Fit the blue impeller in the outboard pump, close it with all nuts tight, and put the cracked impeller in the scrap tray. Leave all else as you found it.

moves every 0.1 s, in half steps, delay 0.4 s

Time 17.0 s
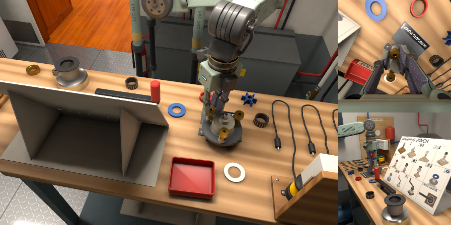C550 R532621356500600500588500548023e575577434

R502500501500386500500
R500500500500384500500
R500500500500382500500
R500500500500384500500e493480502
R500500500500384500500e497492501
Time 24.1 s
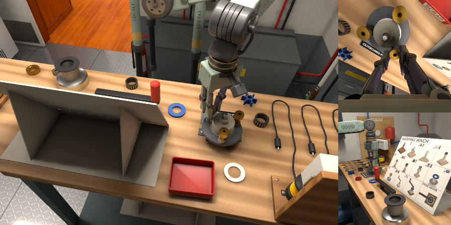C550 R532621356500600500415500447022e573568436

hold
hold
R500500500498508499500
R500500500498544499500
R500500500500582500500
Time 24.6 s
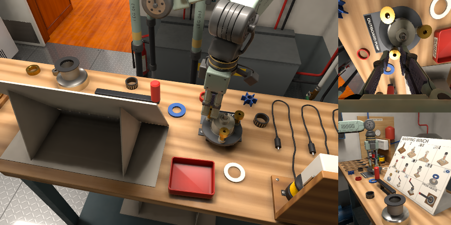C550 R532620356500600500468500405028e573566436

R500502500500604500500e510540489
R500502500500608500500
R500500500500610500500
R501498498501610498500
R500500500500610500500
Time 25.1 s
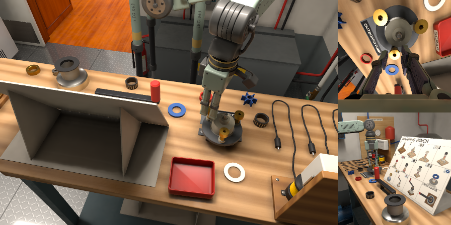C550 R532620356500600500436500423031e574570435

R500502500500610500500e500500500
R500502500500608500500
R500498500500608500500e500500500
R500500500500608500500e499496502
R500500500500606500500
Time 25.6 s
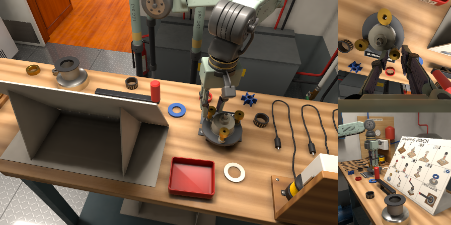C550 R532620356500600500400500508031e575577433

R499500502500610500500e501504498
R500500500500610500500e499494502
R500500500500608500500
R500500500500608500500e501504498
R500502500500610500500e499496502
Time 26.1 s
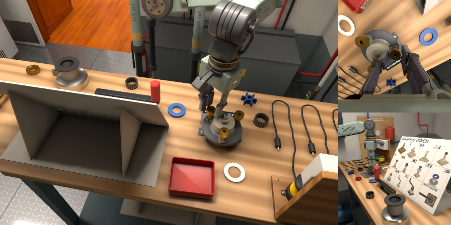C550 R532620356500600500448500586031e575577433

R500500500500610500500
R500498500500610500500e502506501
R501500498500602500500e499492504
R501500498500578500500
R499500502500546500500
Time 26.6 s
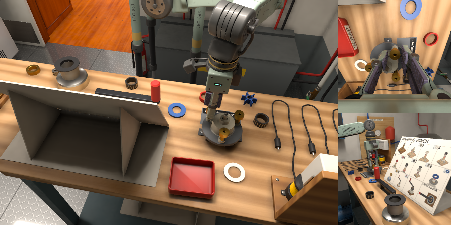C550 R532621356500600500540500592031e575576433

R500500500500518500500
R500500500
hold
hold
R500500500500498500470
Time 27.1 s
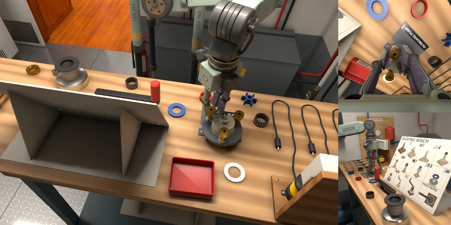C550 R532620356500600500588500548031e575576434

R500500500500496500500
R500500500500492500500
R500500500500482500500
R500500500499446502500
R500500500499408502500e494470511
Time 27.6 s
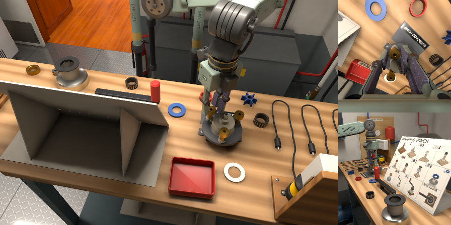C550 R532620356500600500588500548023e575576433

R500500500500390500500
R500500500500384500500
R500500500500384500500
R500500500500384500500e497488503
R500500500500386500500
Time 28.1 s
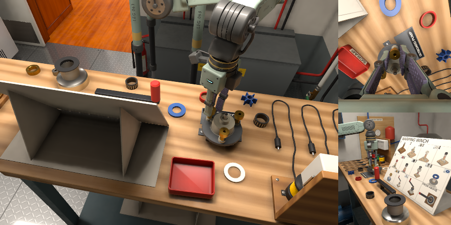C550 R532620356500600500550500587022e574571435

R500500500500384500500e500500500
R498500499500384500500e501502498
R498500499500382500500e500500500
R498500499500384500500e501502498
R498500499500384500500
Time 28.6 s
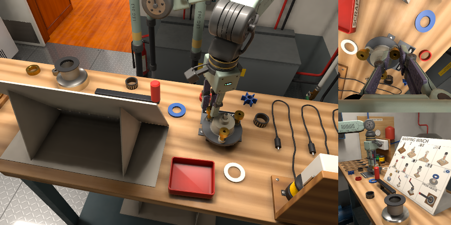C550 R532620356500600500452500588022e573567437

R499500497499384502500e503506499
R499500497499384502500e500500500
R499500497500382500500e501504498
R499500497500382500500e500500500
R501500498498384499500e499498502
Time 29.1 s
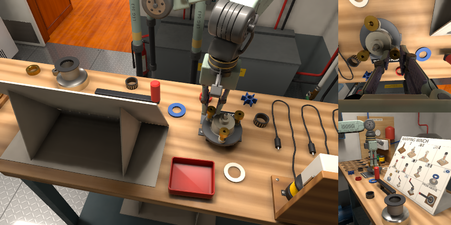C550 R532620356500600500400500506022e573566436

R501500498498386499500e502504501
R501500498500410500500
R501500498500436500510
R501500498498466499508
hold
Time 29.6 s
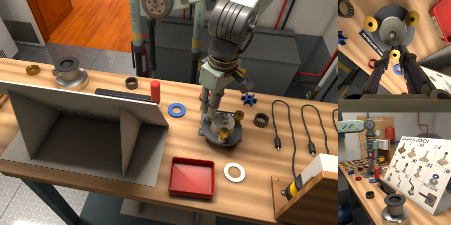C550 R532620356500600500442500418022e573567436

R500500500500498500500
R500500500500508500500
R500500500500542500500
R500500500500582500500
R500500500500604500500e512540489
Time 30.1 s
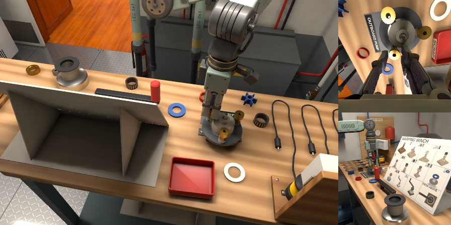C550 R532620356500600500469500405030e573565437

R500500500500608500500
R500500500500608500500
R500500500501610498500
R500500500501608498500
R500502500500610500500e501504498
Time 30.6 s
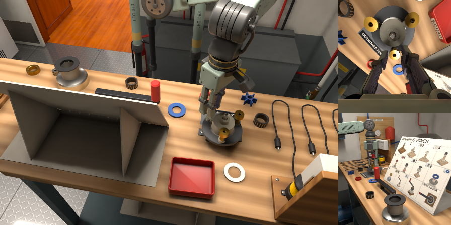C550 R532620356500600500418500443030e575572435

R500502500500606500500
R500500500500608500500
R500500500500608500500e499496502
R501500498500610500500e499492504
R500498500500610500500
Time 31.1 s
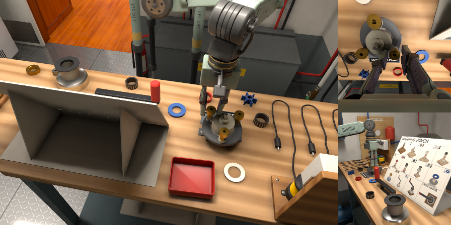C550 R532620356500600500406500535030e575576434

R500500500500606500500e499496502
R500502500500610500500
R499500502500608500500e501504498
R500502500500608500500e499496502
R501500498500610500500e497490501
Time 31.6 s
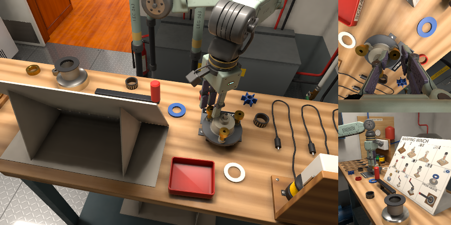C550 R532620356500600500475500597030e575577433

R500500500500610500500
R499500502500604500500e499496502
R500502500500576500500
R500498500500544500470e497488501
R500500500500518500500
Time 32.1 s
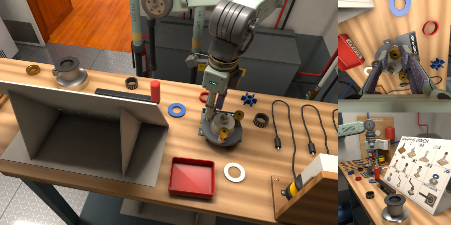C550 R532620356500600500564500577030e575577433

hold
R500500500500494500500
R500500500500480500500
R500500500500444500500
R500500500500408500500
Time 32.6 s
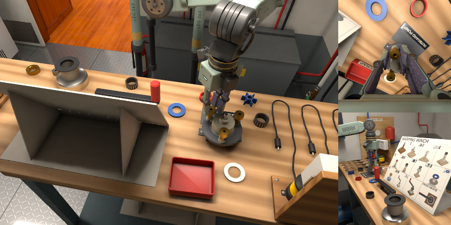C550 R532620356500600500588500548023e575575434

R500500500500388500500
R500500500500384500500
R498500499500384500500
R498500499500382500500e497490503
R498500499500384500500
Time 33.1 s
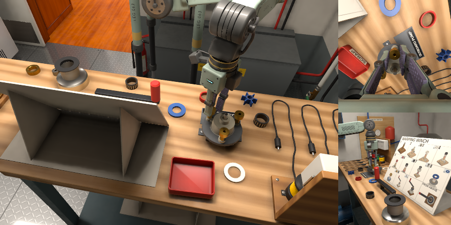C550 R532620356500600500549500587022e574571435

R498500499500386500500e501506498
R498500499500384500500
R499500497500382500500e503506499
R499500497500384500500e503504499
R499500497500384500500e500500500
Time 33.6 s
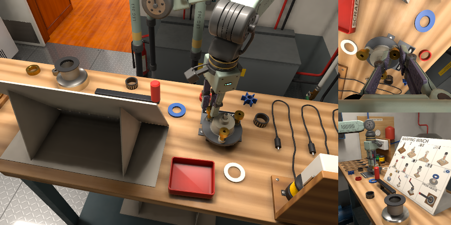C550 R532620356500600500452500588022e573567436

R499500497500384500500e500502500
R501500498500384500500
R501500498498382499500e503506499
R501500498498386499500
R501500498500384500500e503506499
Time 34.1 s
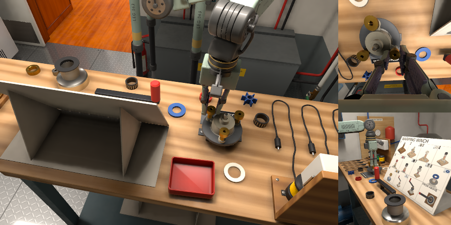C550 R532620356500600500400500506022e573567436

R501500498500386500500e501504498
R501500498500410500500
R501500498500438500510
R501500498500466500508
hold
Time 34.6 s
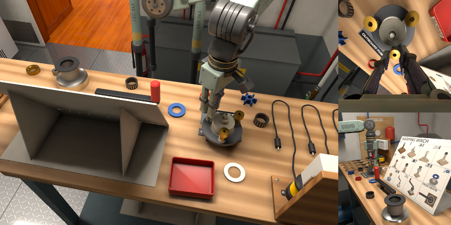C550 R532620356500600500443500418022e573568436

R500500500500498500500
hold
hold
hold
R500500500500542500500
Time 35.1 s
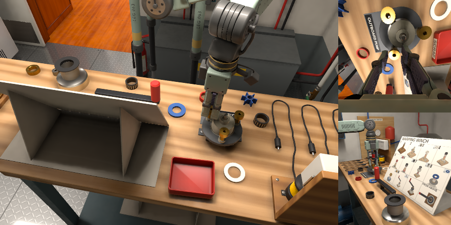C550 R532620356500600500469500405031e572566436

R500500500500586500500
R500500500500610500500
R500500500498608499500
R500500500500608500500
R500502500500608500500
R500502500500606500500
